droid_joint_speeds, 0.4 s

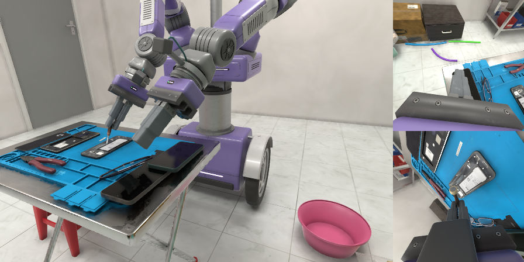R joints -28 73 -17 81 101 -29 38, 617 -45 81, 55 -27 -79, -62 50 -60, 7. L joints 26 77 37 56 125 -15 -12, 753 169 121, 70 -31 -64, -40 -92 0, 0. Torso joints 12. Camera 1045 421 272, -84 -42 -35, -44 90 -4

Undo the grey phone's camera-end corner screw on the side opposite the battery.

[0.10, 0.18, 0.13, -0.44, 0.11, -0.63, -1.66, 1.00, 0.00, 0.00, 0.00, 0.00, 0.00, 0.00, 0.00, 1.00, 0.000]
